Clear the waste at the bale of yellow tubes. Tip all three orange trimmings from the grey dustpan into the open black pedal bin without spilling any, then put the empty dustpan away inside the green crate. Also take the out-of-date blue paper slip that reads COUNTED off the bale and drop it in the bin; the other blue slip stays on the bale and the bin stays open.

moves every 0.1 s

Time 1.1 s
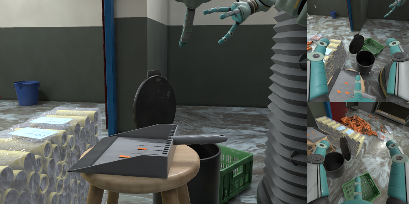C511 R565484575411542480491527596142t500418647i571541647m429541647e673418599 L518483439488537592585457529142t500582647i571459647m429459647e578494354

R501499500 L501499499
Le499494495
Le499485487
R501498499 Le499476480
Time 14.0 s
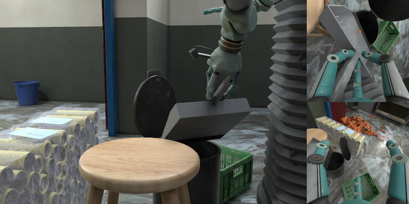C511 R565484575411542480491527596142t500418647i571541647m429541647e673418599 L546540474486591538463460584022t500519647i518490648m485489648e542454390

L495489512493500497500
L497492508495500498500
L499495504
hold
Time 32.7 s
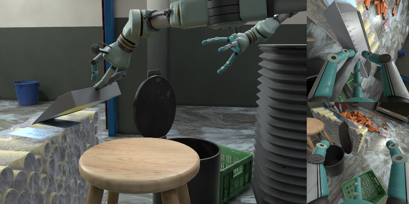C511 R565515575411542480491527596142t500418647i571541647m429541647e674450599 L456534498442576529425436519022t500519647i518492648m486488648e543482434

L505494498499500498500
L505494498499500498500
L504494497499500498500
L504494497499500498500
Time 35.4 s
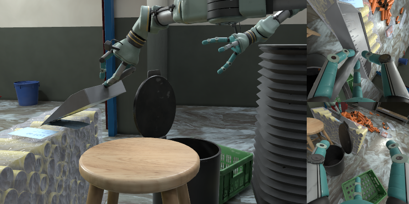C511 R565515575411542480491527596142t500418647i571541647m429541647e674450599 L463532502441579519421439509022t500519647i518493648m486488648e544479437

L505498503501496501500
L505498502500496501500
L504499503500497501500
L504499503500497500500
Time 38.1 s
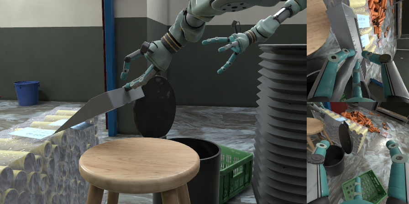C511 R565515575411542480491527596142t500418647i571541647m429541647e674450599 L485531475426566512433426495023t500519647i519493648m487486648e539474401

L546507485500497502500
L542508489
L537507492500499502500
L528505495
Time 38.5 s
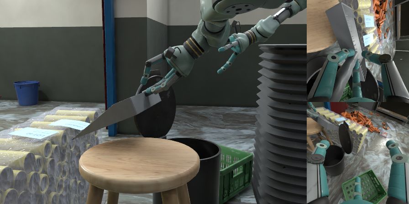C511 R565515575411542480491527596142t500418647i571541647m429541647e674450599 L499534471425565511434425494023t500519647i519493648m487486648e540476397

L519503497
L510501498
Le500500503
hold
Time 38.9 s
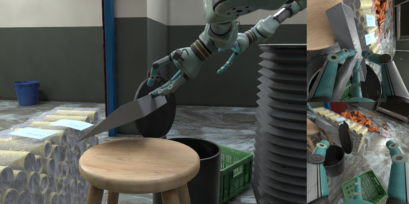C511 R565515575411542480491527596142t500418647i571541647m429541647e674450599 L503535471425565511434425494023t500519647i519493648m487486648e540477397

hold
L501499499501500501500
hold
hold
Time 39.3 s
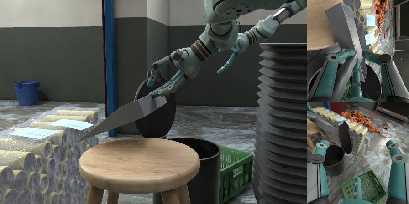C511 R565515575411542480491527596142t500418647i571541647m429541647e673449599 L503535471425565511434425493023t500519647i519493648m487486648e540477397

L500500500501499502500
L500504500502497503500
L499511500503494505500
L497515500504492506500
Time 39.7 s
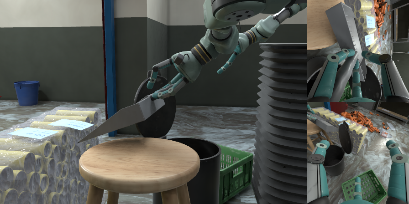C511 R565515575411542480491527596142t500418647i571541647m429541647e673449599 L502538471422562509437423489023t500519647i519493648m487486648e540479398

L492516501503492506500
L486514502503493506500
L480512503
L477510503
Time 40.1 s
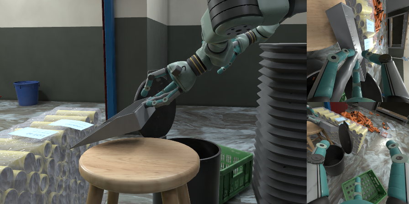C511 R565515575411542480491527596142t500418647i571541647m429541647e673449599 L496543472418558505442420482023t500519647i519493648m487486648e540486403

L476508503
L477506503
L480504503
L484503502
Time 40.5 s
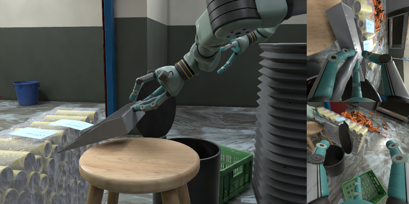C511 R565515575411542480491527596142t500418647i571541647m429541647e673449599 L488546473418558505442420482023t500519647i519493648m487486648e540487404

L489502502
L493501501501500502500
hold
hold
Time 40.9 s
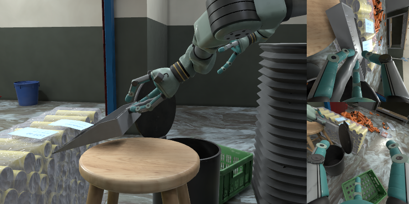C511 R565515575411542480491527596142t500418647i571541647m429541647e673449599 L486547474418557505443420481023t500519647i519493648m487486648e540488405

hold
L502499499500500502500
L503500498501500504500
L506502498501500507500
L508504497502500510500e502513501
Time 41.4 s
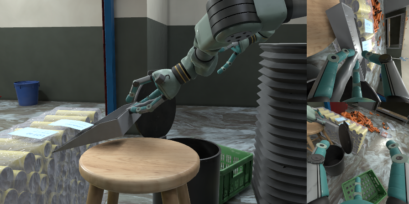C511 R565515575411542480491527596142t500418647i571541647m429541647e673449599 L486548474416554506446418481023t500519647i519493648m487486648e541489405

L510505498502500512500
L511506498502500513500
L511506498502500513500
L510506497502499513500
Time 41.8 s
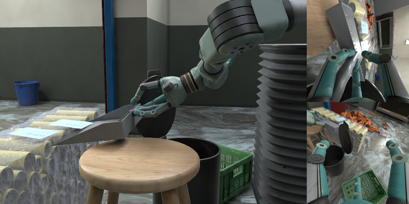C511 R565515575411542480491527596142t500418647i571541647m429541647e674450599 L490550473409542506458412479023t500519647i519493648m487486648e542496405

L510507498502499513500
L510506498502500512500
L509504498501500509500
L509501498501500506500
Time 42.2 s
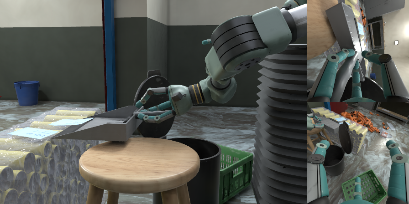C511 R565515575411542480491527596142t500418647i571541647m429541647e674450599 L493552472405529507470407477023t500519647i519493648m487486648e544504406

L510500498
L510499498
L510499497
L509498498
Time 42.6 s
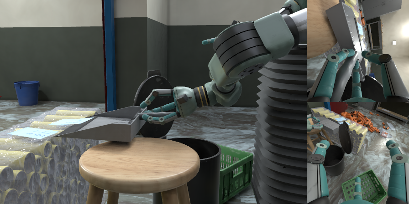C511 R565515575411542480491527596142t500418647i571541647m429541647e674450599 L496553472404527507472407477023t500519647i519493648m487485648e545506405

L508498498
L506498499500500502500
hold
hold
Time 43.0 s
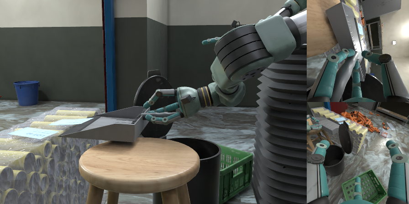C511 R565515575411542480491527596142t500418647i571541647m429541647e674450599 L498553472404527507472407477023t500519647i519493648m487485648e546508404

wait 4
L500498500
hold
hold
hold
L498497500500500500500
L495496500
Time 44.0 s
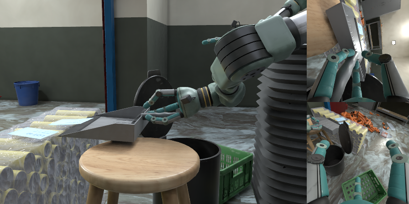C511 R565515575411542480491527596142t500418647i571541647m429541647e674450599 L498553472404527507472407477023t500519647i519493648m487485648e546508405

L490495501500500499500
L487494502500500499500e494485505
L485494503500500498500e494485507
L485495503
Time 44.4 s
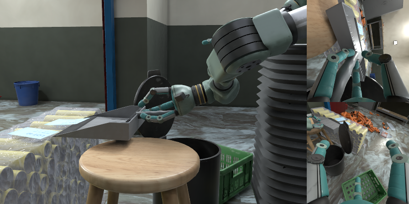C511 R565515575411542480491527596142t500418647i571541647m429541647e674450599 L493552473405529507470407477023t500519647i519493648m487485648e544503406

L485496502500500498500
L485497501
L484497501
L485498502500500500500
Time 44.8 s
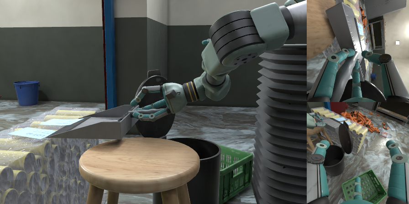C511 R565515575411542480491527596142t500418647i571541647m429541647e674450599 L488552473405532506468408478023t500519647i519493648m487485648e543500407

L487498502
L491498501500500500500
L495498500
hold
